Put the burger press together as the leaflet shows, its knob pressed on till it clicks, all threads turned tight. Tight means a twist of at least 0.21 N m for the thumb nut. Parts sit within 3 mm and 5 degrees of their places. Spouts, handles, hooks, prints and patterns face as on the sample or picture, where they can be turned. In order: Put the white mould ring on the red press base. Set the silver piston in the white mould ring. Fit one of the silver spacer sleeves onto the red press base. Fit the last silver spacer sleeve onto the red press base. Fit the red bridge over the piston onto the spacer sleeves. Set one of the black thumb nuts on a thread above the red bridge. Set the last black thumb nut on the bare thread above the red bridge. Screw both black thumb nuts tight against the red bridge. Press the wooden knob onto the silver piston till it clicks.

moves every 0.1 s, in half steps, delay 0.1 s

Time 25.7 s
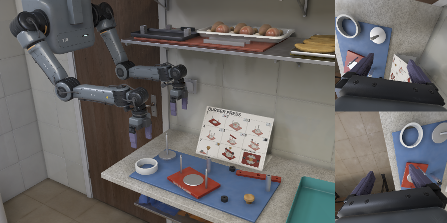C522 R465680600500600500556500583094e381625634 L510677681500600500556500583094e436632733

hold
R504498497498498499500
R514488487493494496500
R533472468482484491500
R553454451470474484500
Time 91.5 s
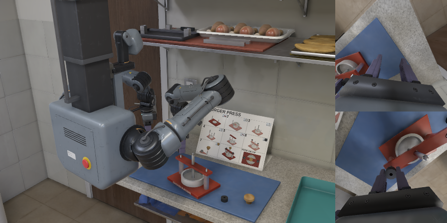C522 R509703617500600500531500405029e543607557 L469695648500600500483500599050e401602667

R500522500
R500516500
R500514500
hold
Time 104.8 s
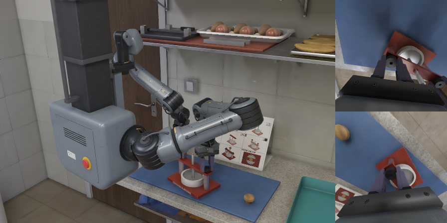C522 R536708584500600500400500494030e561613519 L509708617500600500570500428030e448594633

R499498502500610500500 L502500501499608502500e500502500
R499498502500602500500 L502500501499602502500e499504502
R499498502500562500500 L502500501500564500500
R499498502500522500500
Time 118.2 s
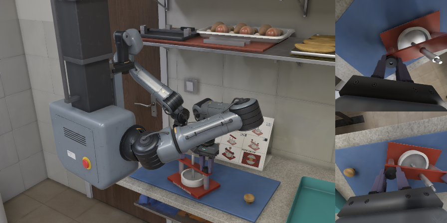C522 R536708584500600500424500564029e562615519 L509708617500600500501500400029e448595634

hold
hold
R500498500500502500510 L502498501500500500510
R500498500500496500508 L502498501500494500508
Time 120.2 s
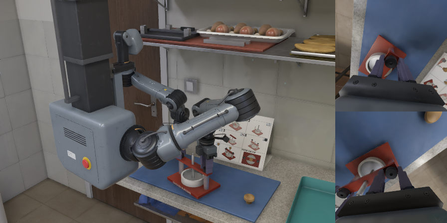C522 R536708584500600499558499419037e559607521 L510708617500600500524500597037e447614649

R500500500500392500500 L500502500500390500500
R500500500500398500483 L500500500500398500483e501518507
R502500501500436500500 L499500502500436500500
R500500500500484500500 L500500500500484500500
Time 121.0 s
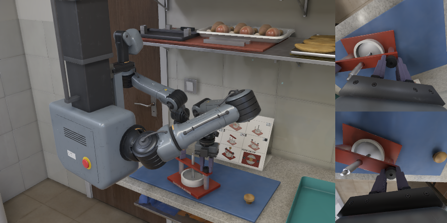C522 R536708584500600500584500445028e559609521 L510708617500600500486500599029e447613648

R500500500500610500500 L498500499500610500500
R500500500500610500500e505510498 L500500500500608500500e500468482
R500500500500610500500 L499500502500608500500
R500500500500608500500 L499500502500608500500
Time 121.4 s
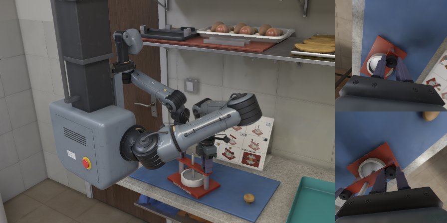C522 R536708584500600500515500401028e561611520 L510708617500600500564500577029e447607644

R500500500500608500500e503510499 L499500502500608500500e501470478
R500500500500610500500 L499500502500610500500
R500500500500610500500 L499500502500610500500
R500500500500608500500e503508499 L499500502500608500500e501470473
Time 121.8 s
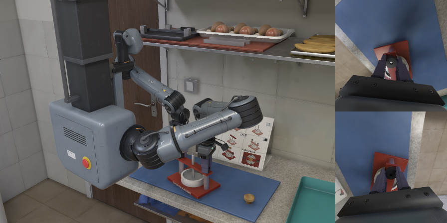C522 R536708584500600500437500422028e562614519 L510708617500600500600500503029e447601640

R500500500500608500500 L501500503500608500500
R500500500500610500500e496494503 L501500503500610500500
R500500500500610500500e494486503 L501500503500610500500
R500500500500608500500 L502500501500608500500e501492489
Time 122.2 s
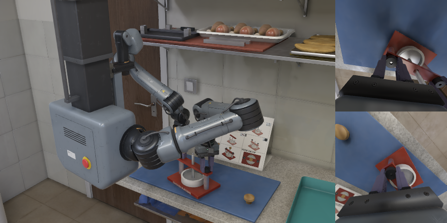C522 R536708584500600500400500494028e561613519 L509709617500600500570500428029e448594633

R500500500500608500500 L502498501500608500500e500504504
R500500500500602500510 L502498501500602500510e500508509
R500500500500566500500 L502498501500564500508
R500500500500518500500 L502498501500518500500
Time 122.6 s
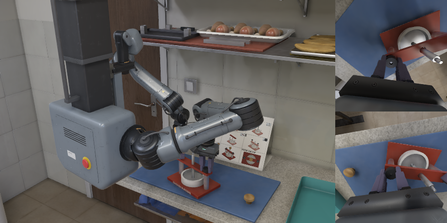C522 R536708584500600500424500565028e562615519 L509709617500600500501500400029e448595634

R500500500500460500500 L500500500499464502500
R500500500500416500500 L501502498499420502500
R500500500500398500500e494484503 L500500500500400500500
R500500500500396500500 L500500500500398500500
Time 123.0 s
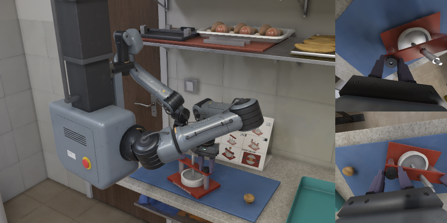C522 R536708584500600500405500532038e561614519 L510708617500600500536500407037e447599639

R499500502500394500500 L500500500502400501500
R499500502500394500500 L500500500502400501500
R500498500500394500500e494484503 L500500500500398500500e499524520
R500500500500394500500 L500500500500398500500
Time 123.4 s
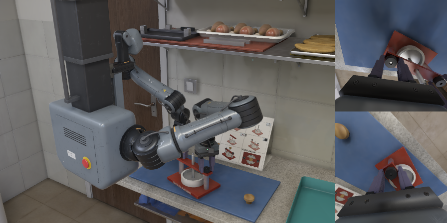C522 R536708584500600500411500454038e561611520 L510708617500600500591500459037e447605644

R500500500500396500500 L500500500500400500500
R500500500500396500500e494486503 L500500500500400500500
R500500500501394498500 L500500500502398501500
R501500498501394498500 L500500500502398501500e502522510
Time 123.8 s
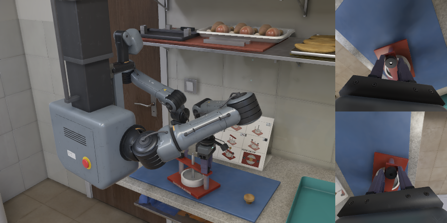C522 R536708584500600500472500404038e559609521 L510708617500600500594500535037e447612647

R500500500500396500500 L500500500500398500500
R500500500500396500500 L500500500500398500500e501506503
R500500500500394500500e503506499 L500502500500400500500e500500500
R500500500500394500500 L501500498500400500500e500500500
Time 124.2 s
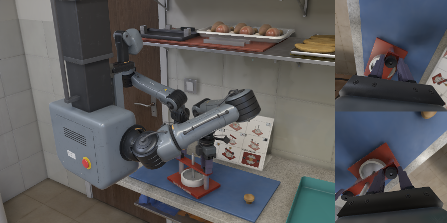C522 R536708584500600500550500413038e559608521 L510708618500600500542500591037e447614649

R500500500500394500500 L500500500500398500500e500502500
R500498500500402500482 L500500500500406500483
R500500500500438500500 L500502500500440500500
R500502500500482500500 L500502500500484500500
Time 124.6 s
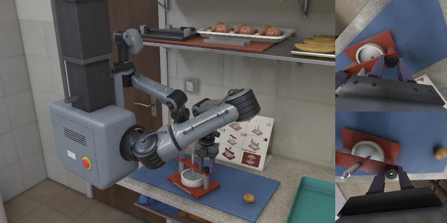C522 R536708584500600500595500469038e558607521 L510709617500600500473500596037e447616650

R502502501500536500500 L501500498500536500500e501486494
R502500501500578500500 L500500500500578500500
R499500502500596500500 L500500500500596500500
R500500500500600500500e504510497 L500500500500598500500e499472486
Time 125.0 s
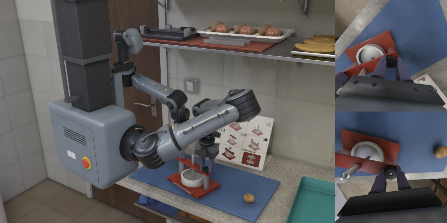C522 R536709584500600500579500439030e560609521 L510709617500600500508500600029e447613648

R500500500500598500500 L500500500500598500500
R500500500500598500500 L500500500500598500500
R500500500500600500500e504508497 L499500502500598500500e500472484
R500500500500598500500 L499500502500598500500
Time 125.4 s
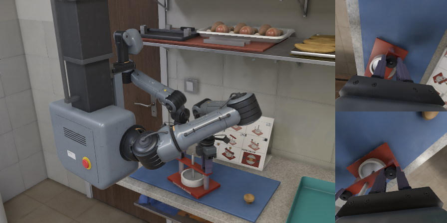C522 R536709584500600500515500401030e560611520 L510709617500600500574500567029e447607644

R500500500500598500500 L499500502500598500500
R500500500500592500500 L499500502500592500500e501474480
R500500500500556500500 L499500502500556500500
R500498500500520500500 L499500502500520500500
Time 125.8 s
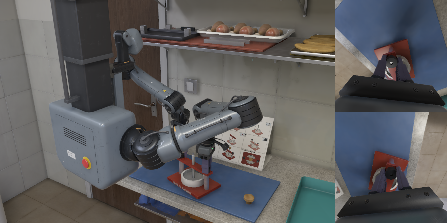C522 R536709584500600500449500414030e561613520 L510709617500600500600500505029e447602641

hold
hold
R500498500500544500500 L501500503500542500500
R500498500500588500500e501504498 L501500503500586500500
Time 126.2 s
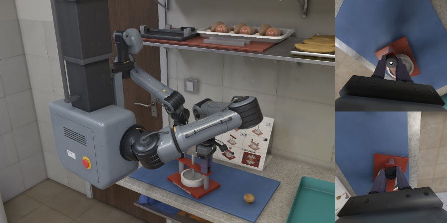C522 R536709584500600500442500418030e562614520 L510709617500600500600500496029e447601640

R500498500500602500500 L501500503500602500500
R500498500500596500500 L500500500500598500500e503472470
R500498500500564500500 L500500500500562500500
L500500500501526498500
